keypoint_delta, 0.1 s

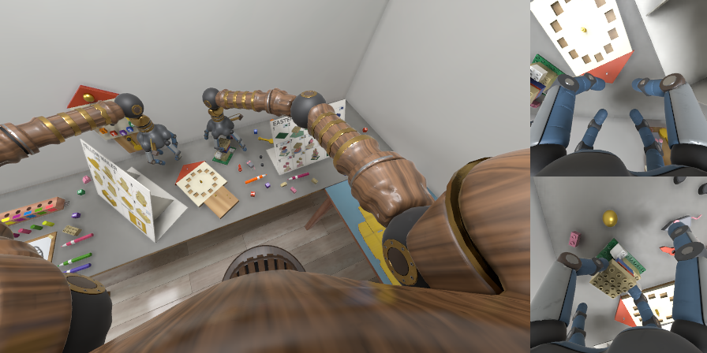R -219 764 641, -1 100 0, -34 0 -94, 56, tips 0 -38 178, 116 0 177, 0 38 178, -116 0 177. L -468 699 514, 0 100 0, -35 0 -94, 73, tips 0 46 179, 46 0 179, 0 -46 179, -46 0 178. Base. Camera 857, 0 87 49, 100 0 0

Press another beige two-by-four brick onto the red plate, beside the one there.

R501503500495500486505500514t500527486i501500499m500460478r500500500 L500500500498500496502500504t500500500i500500500m500500500r500500500
